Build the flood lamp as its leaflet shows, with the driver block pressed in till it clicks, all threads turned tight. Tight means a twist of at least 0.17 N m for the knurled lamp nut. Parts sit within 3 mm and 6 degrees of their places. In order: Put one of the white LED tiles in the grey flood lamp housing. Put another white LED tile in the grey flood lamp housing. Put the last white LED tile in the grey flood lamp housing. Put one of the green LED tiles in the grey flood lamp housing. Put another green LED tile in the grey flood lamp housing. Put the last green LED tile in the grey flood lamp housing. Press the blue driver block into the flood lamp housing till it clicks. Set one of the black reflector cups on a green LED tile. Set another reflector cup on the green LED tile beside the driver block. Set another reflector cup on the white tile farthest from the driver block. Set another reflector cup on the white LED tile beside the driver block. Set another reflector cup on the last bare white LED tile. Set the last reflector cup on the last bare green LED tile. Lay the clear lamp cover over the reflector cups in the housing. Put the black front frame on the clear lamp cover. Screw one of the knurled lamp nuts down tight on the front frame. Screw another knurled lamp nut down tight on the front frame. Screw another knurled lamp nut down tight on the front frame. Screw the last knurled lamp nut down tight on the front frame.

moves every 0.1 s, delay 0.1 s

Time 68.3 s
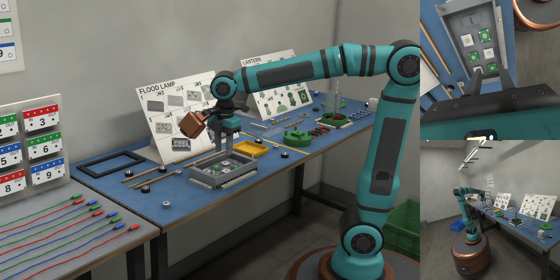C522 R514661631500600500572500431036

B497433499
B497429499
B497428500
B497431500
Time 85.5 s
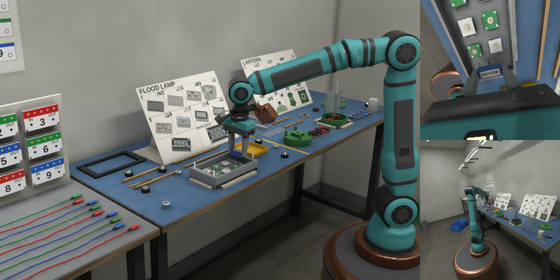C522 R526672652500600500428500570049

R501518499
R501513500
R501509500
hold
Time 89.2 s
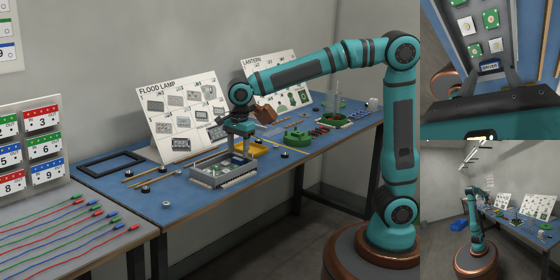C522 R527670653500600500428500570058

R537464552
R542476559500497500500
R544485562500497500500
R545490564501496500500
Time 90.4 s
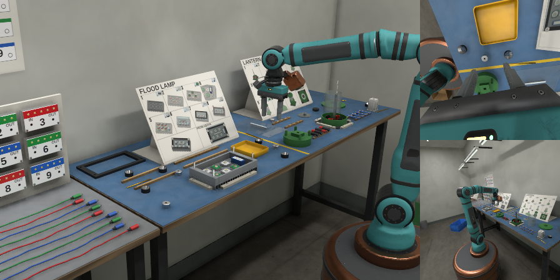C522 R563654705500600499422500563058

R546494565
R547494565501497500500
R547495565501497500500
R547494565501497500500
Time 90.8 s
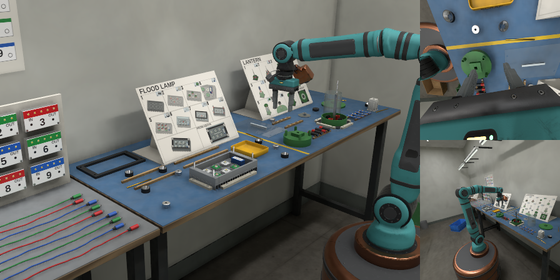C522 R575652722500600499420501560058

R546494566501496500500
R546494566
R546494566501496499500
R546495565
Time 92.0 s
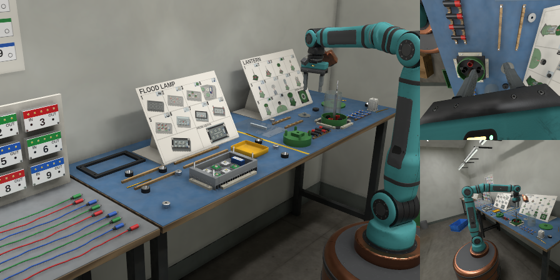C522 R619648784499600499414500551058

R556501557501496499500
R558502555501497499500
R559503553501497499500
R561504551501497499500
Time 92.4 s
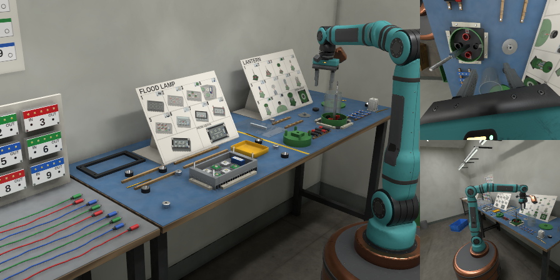C522 R635648801499600499412500547058

R562506549501497499500
R563507547501497499500
R565508545500497500500
R566509543500497500500
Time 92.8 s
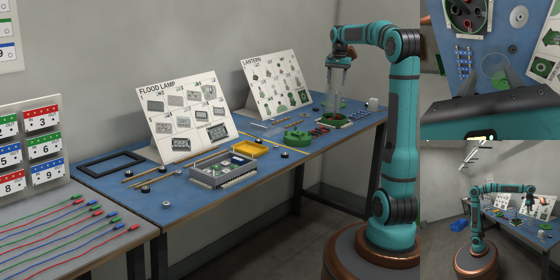C522 R651649815500600500411500545058

R567511541500496500500
R568511539
R568512538501497499500
R568514538501497499500
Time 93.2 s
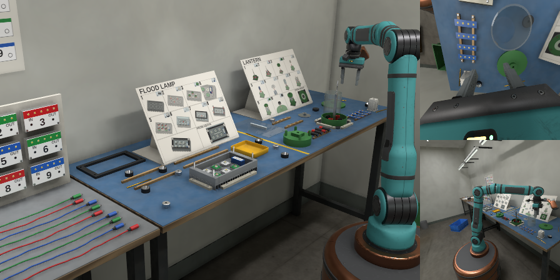C522 R674653830499600499409499541058

R566520537501497499500
R562528535501497499500
R552539530500497499500
R540546522
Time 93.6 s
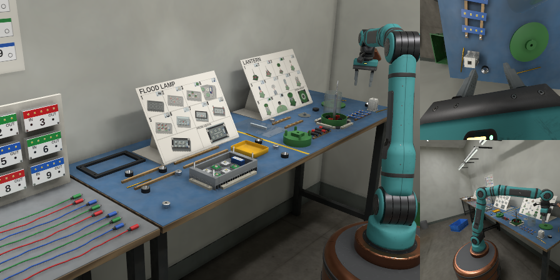C522 R694658841499600500408499539058

R525545513
R513537506
R505523501
R501511500501500500500
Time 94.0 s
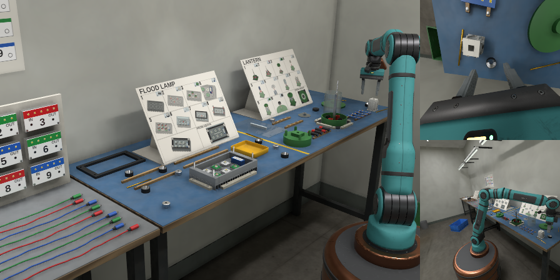C522 R704672847500600499407500537058

hold
hold
hold
hold
hold
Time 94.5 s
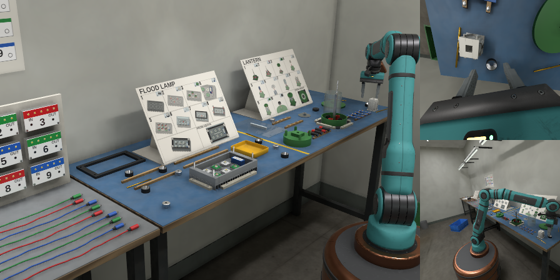C522 R705675848500600500407500537058

R500498498
R499498497
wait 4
R500505501500504500484
R500511503500508500500
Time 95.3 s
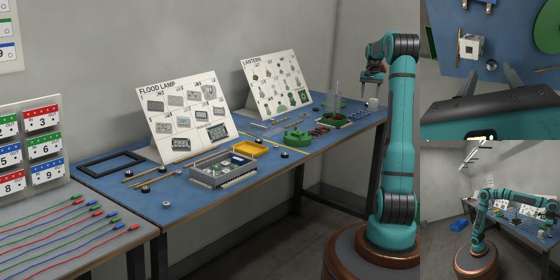C522 R704675847500600500407500537058

R500520505500511500500
R500525504500510500500
R500524503500507500500
R500520501
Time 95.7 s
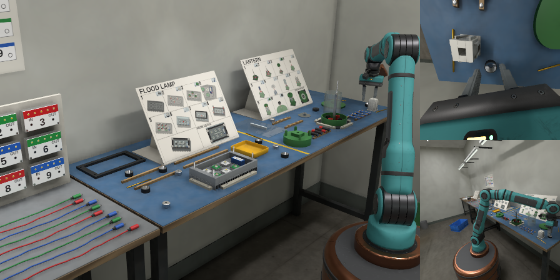C522 R704680849500600500411500545042

R500513500
R500506499
hold
hold
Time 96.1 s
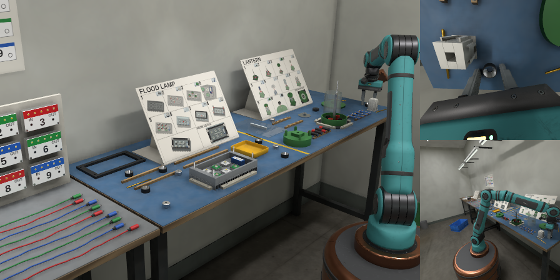C522 R704685849500600500412500548042

hold
R500499499500500500460
R500499499500500500460
R500498499500500500460
R500498499501500500490
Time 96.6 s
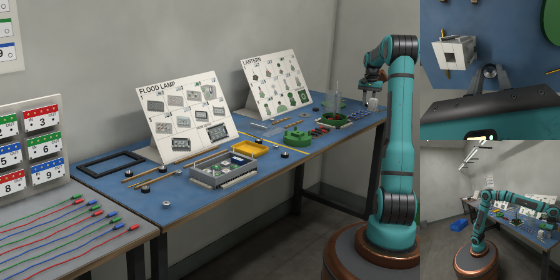C522 R704686849500600500412500548029

R500498498501500500490
R500498498501500500490
hold
hold
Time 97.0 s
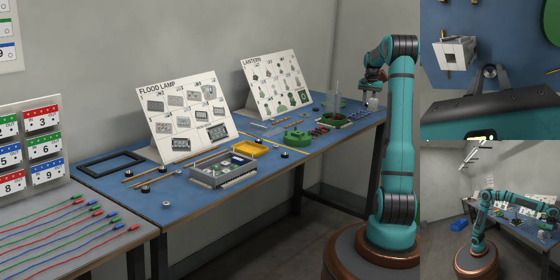C522 R704685849500600500412500548029

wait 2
R500489499
R500478499
R500460499
R500445499
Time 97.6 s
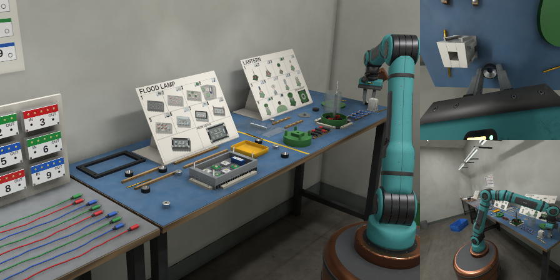C522 R704682849500600500412500548029

R501433498
R501428493
R493435478500502500500
R483447461500503500500
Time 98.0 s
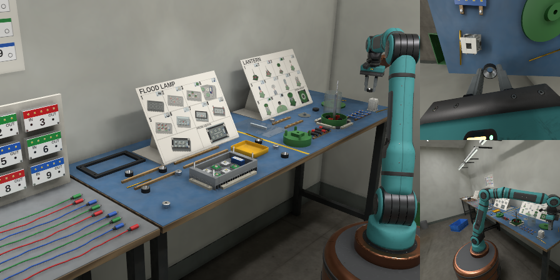C522 R704663848500600501412500548029

R472461447499504500500
R465470439500505500500
R462477436499505500500
R460480434500505500500
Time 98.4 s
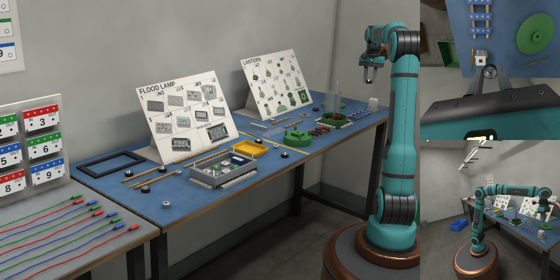C522 R696651834500600500414500552029

R459481434500505500500
R459482434500505500500
R459482434500505500500
R459483434499505500500
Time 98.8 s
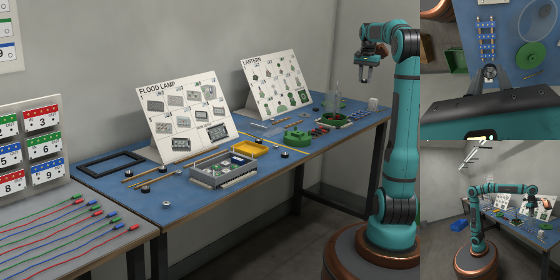C522 R684646814501600501417500556029

R459484434499505500500
R458485435499505501500
R458486435500505501500
R456487435500505501500
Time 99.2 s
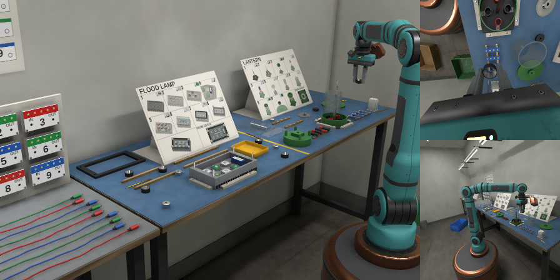C522 R671641794501600500421500561029

R455488435500504500500
R454490436500504500500
R453492437500504500500
R452494437
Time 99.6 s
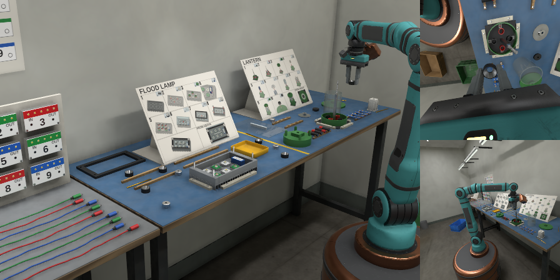C522 R657638775501600501424500565029

R451496438499503501500
R450498439499502501500
R450499440499502501500
R449501440499502501500
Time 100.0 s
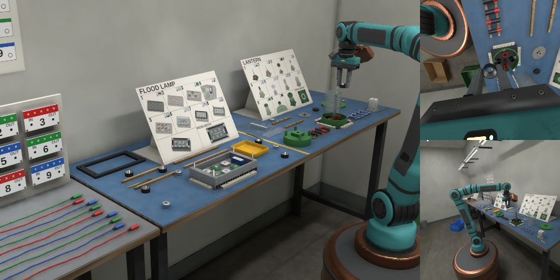C522 R642637756501600501426500567029

R448502441
R447505442
R446506443500501501500
R445508444
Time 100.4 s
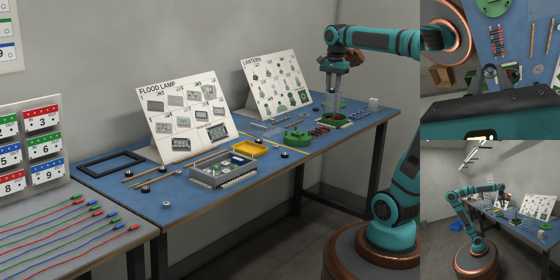C522 R627638738501600501427500568029

R445509445
R444510445
R444511445
R444511445
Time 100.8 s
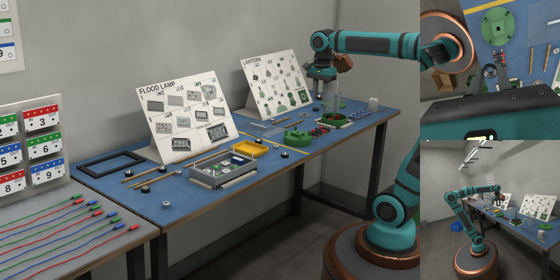C522 R610641722501600502428500569029

R444511445
R444511445
R443511445
R443511445
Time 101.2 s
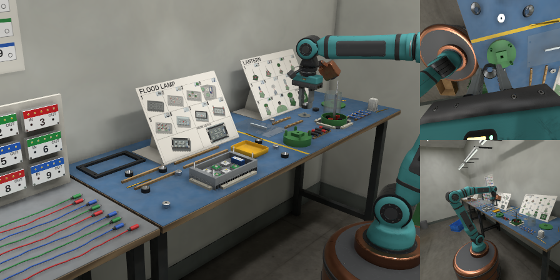C522 R593645705501600502428500569029

R443511446
R443511446
R443511445
R443511445
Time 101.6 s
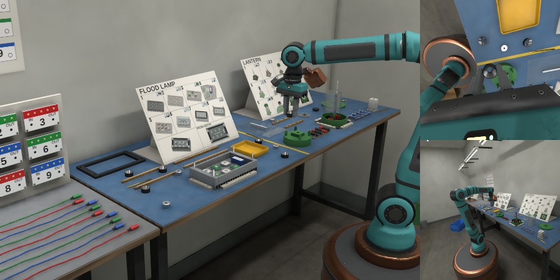C522 R576649689501600502428500569029

R443511445
R443511445
R443512445
R443511445
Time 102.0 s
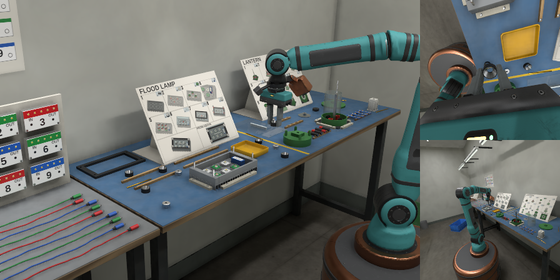C522 R559652673501600501428500569029

R443512445
R443511446
R443512446
R443512446
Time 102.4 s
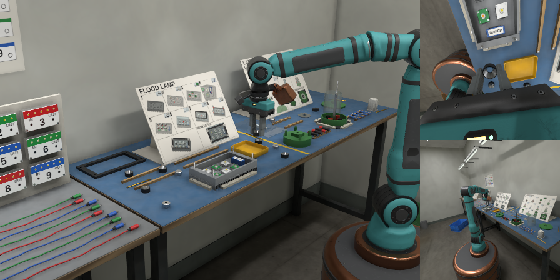C522 R541656656501600501428500569029

R444512445
R444512445499501501500
R444514446
R445517448
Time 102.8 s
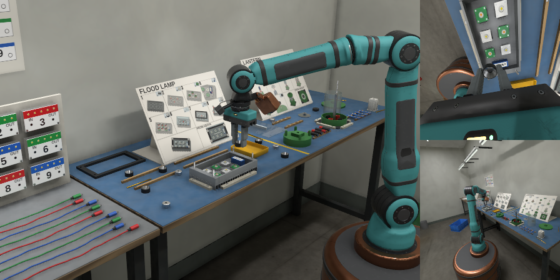C522 R524660640501600501428500569029

R449525452
R456531458
R470533471
R483529484
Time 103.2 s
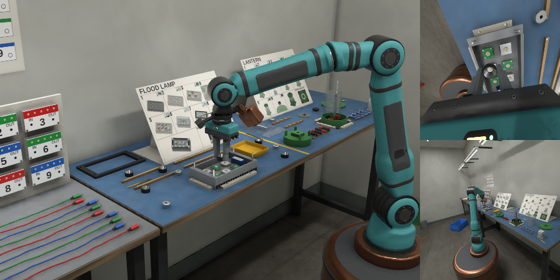C522 R509667626501600501428500570029

R494520494
hold
hold
hold
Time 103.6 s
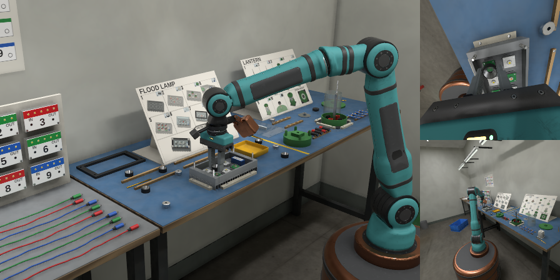C522 R506674623500600500428500570029

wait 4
R501498501
R502498502
hold
R502499501
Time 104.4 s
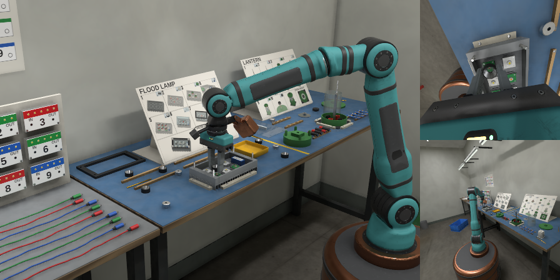C522 R506674623500600500428500570029

hold
hold
R502504499
R503509499
R503512499
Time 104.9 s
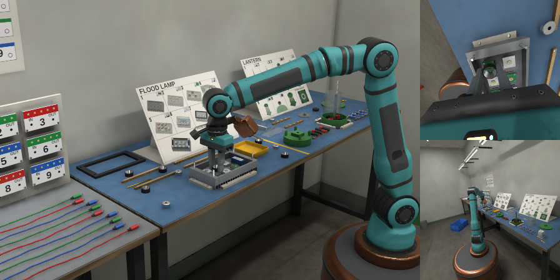C522 R507675623500600500428500570029

R502511500
hold
R501502500
hold
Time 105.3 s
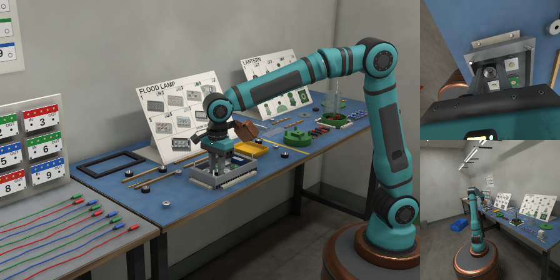C522 R507678623500600500428500570029

hold
R501499500500500500510
R501499500500500500509
hold
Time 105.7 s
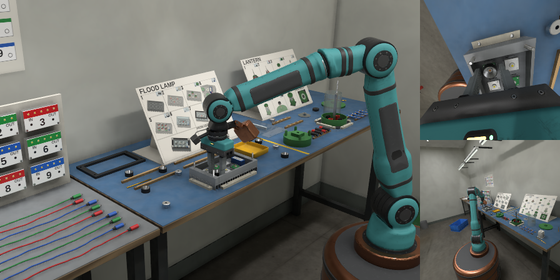C522 R507678623500600500428500570039

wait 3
R501488500
R500478500500498500500
R491464497500492500500
R479456493500484500500
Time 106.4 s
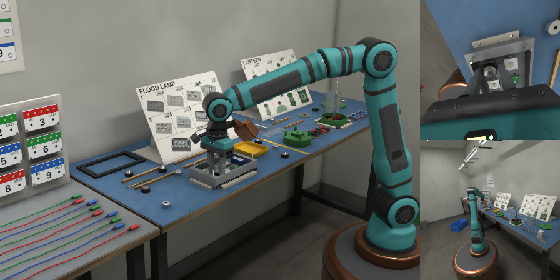C522 R507676623500600500428500569038

R460460488499472500500
R444469483499461500500
R433482480499452500500
R427490477500448501500
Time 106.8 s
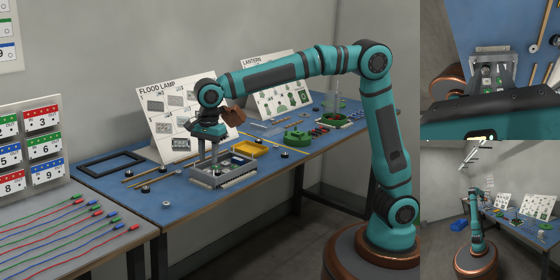C522 R500665621501600500417500556038

R425496477500446501500
R424498476500446501500
R425503477499446501500
R426508477499447501500
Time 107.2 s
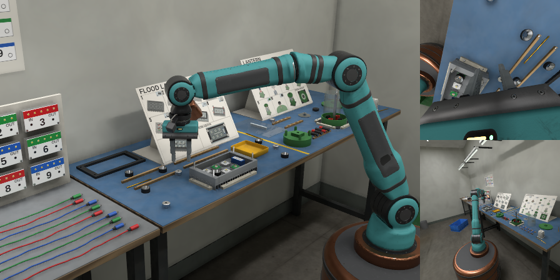C522 R475662614501600500400501498038

R434518480499453501500
R445527483499460501500
R464531489500474501500
R480529494500485501500
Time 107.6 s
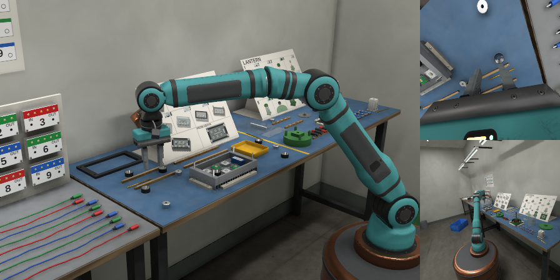C522 R453666607501600500415501448038

R493520498
hold
R500503500
hold
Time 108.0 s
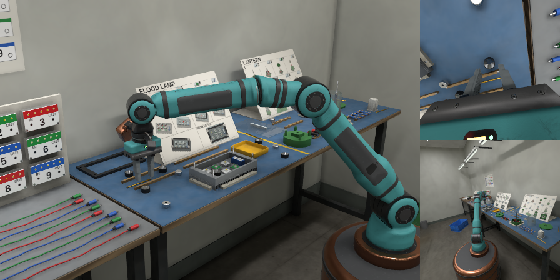C522 R448674606501600500422501437038

hold
R501505500500505500504
R502512501499509501500
R502521501499512501500
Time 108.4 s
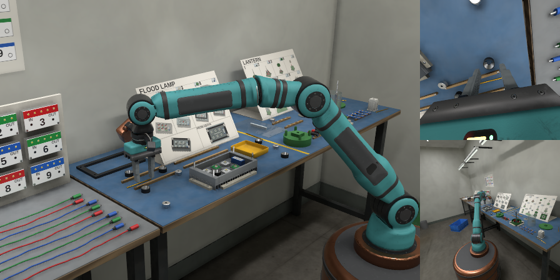C522 R448675606500600500421500439042

R502526502500511501500
R502524501500508500500
R502520501
R502512500
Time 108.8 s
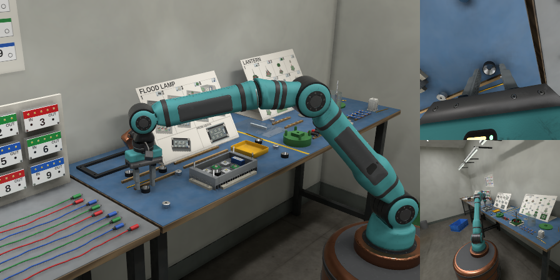C522 R448683606500600500415500448042

hold
R501501500
hold
hold
R501498500500500500460
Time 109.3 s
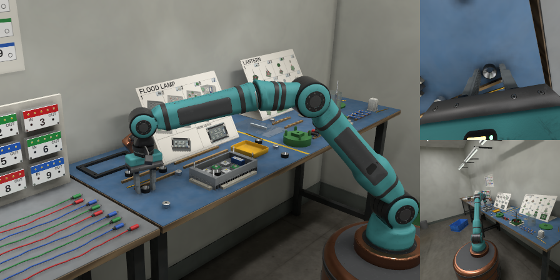C522 R448686606500600500414500449042

R501498500500500500460
R501498500500500501463
hold
hold
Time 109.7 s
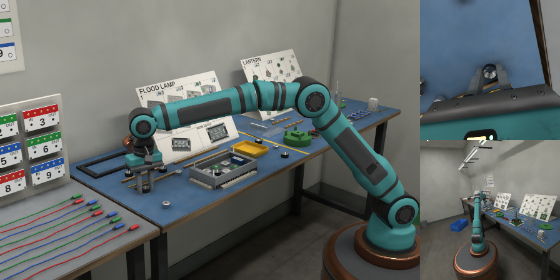C522 R448686606500600500414500449028

R502498500500500500500
hold
hold
R501498500
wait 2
R501490500
R501480500
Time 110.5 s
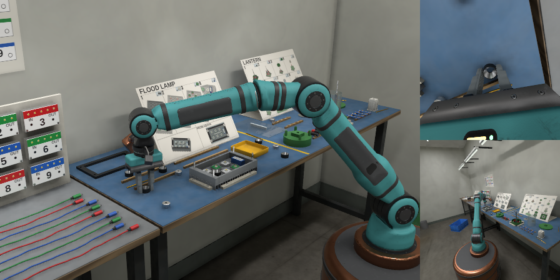C522 R448686606500600500414500449028

R502463501
R506451503
R518445508500502500500
R532447514500503500500
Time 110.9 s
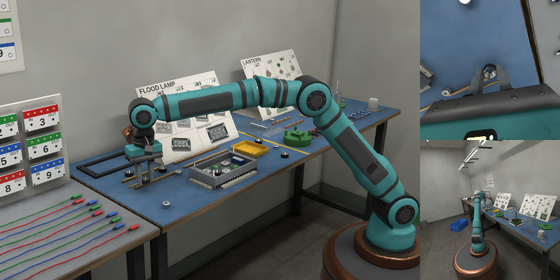C522 R449676606500600500414499449028

R547458521500505500500
R558469526500505500500
R564482528500506500500
R567490529501506500500
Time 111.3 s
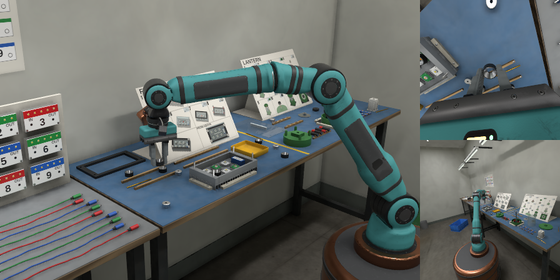C522 R462663613499600499412499453028

R567495530501506500500
R568497531501506499500
R568498531500507499500
R568499531500507499500
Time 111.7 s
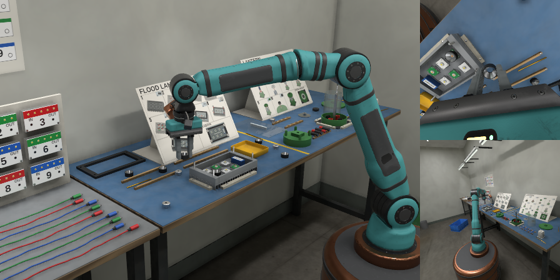C522 R482662622499600500409499459028

R568499530500507500500
R568500530501506500500
R568502531501506500500
R567505530501506500500
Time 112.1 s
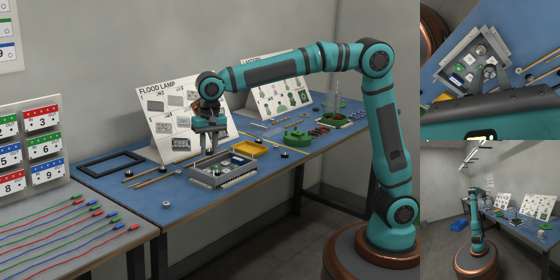C522 R503662631499600500406499465028

R560513527500506500500
R552521523500505499500
R535525516
R520525509
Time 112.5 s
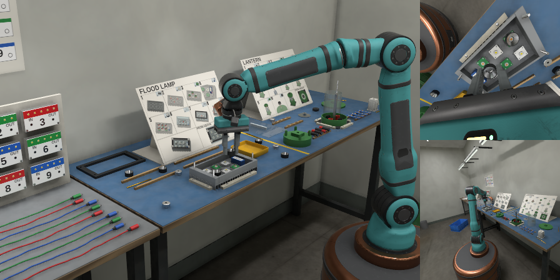C522 R521667639499600500404499471028

R508517503
hold
R502502500
hold
